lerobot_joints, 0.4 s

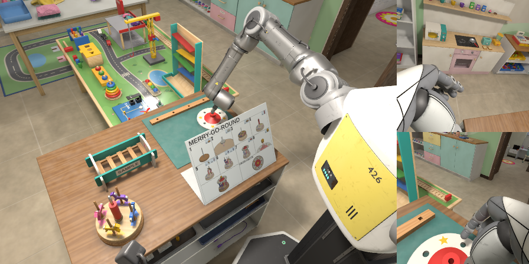R joints 35 95 -93 100 -135 63 9, 259 -721 93, 30 -31 -90, -72 -70 0, 29, tips 14 20 134, 17 82 136, 6 47 80, -11 44 71. L joints 66 58 -27 99 -107 83 -84, 658 137 559, 13 -73 -67, -86 -42 30, 104, tips 9 10 133, 25 -112 135, 7 -113 135, -11 -113 131. Torso joints 848. Base. Camera 540 265 1009, -13 -67 -73, -99 16 3
{"right_j1.pos": 34.5, "right_j2.pos": 95.2, "right_j3.pos": -92.8, "right_j4.pos": 99.6, "right_j5.pos": -134.6, "right_j6.pos": 63.0, "right_j7.pos": 9.1, "right_grip.pos": 28, "right_thumb_x.pos": 13.5, "right_thumb_y.pos": 19.8, "right_thumb_z.pos": 134.1, "right_index_x.pos": 16.7, "right_index_y.pos": 82.2, "right_index_z.pos": 135.6, "right_middle_x.pos": 6.3, "right_middle_y.pos": 47.1, "right_middle_z.pos": 80.1, "right_ring_x.pos": -10.6, "right_ring_y.pos": 43.6, "right_ring_z.pos": 71.2, "left_j1.pos": 66.2, "left_j2.pos": 58.0, "left_j3.pos": -27.5, "left_j4.pos": 99.4, "left_j5.pos": -106.9, "left_j6.pos": 82.7, "left_j7.pos": -84.5, "left_grip.pos": 100, "left_thumb_x.pos": 8.8, "left_thumb_y.pos": 9.9, "left_thumb_z.pos": 133.1, "left_index_x.pos": 24.9, "left_index_y.pos": -112.5, "left_index_z.pos": 134.8, "left_middle_x.pos": 6.5, "left_middle_y.pos": -112.6, "left_middle_z.pos": 135.3, "left_ring_x.pos": -11.4, "left_ring_y.pos": -113.2, "left_ring_z.pos": 131.3, "t1.pos": 847.7, "forward.pos": 0.0, "left.pos": 0.0, "turn_left.pos": 0.0}

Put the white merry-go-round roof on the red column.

{"right_j1.pos": 33.3, "right_j2.pos": 91.8, "right_j3.pos": -92.7, "right_j4.pos": 95.5, "right_j5.pos": -135.1, "right_j6.pos": 61.7, "right_j7.pos": 9.5, "right_grip.pos": 28, "right_thumb_x.pos": 14.1, "right_thumb_y.pos": 20.2, "right_thumb_z.pos": 134.1, "right_index_x.pos": 16.6, "right_index_y.pos": 82.2, "right_index_z.pos": 135.6, "right_middle_x.pos": 6.2, "right_middle_y.pos": 47.2, "right_middle_z.pos": 80.1, "right_ring_x.pos": -10.7, "right_ring_y.pos": 43.9, "right_ring_z.pos": 70.8, "left_j1.pos": 66.2, "left_j2.pos": 57.9, "left_j3.pos": -27.5, "left_j4.pos": 99.3, "left_j5.pos": -106.9, "left_j6.pos": 82.7, "left_j7.pos": -84.5, "left_grip.pos": 100, "left_thumb_x.pos": 8.8, "left_thumb_y.pos": 9.9, "left_thumb_z.pos": 133.1, "left_index_x.pos": 24.9, "left_index_y.pos": -112.5, "left_index_z.pos": 134.8, "left_middle_x.pos": 6.5, "left_middle_y.pos": -112.5, "left_middle_z.pos": 135.3, "left_ring_x.pos": -11.4, "left_ring_y.pos": -113.2, "left_ring_z.pos": 131.3, "t1.pos": 847.7, "forward.pos": -0.1, "left.pos": 0.0, "turn_left.pos": 0.0}
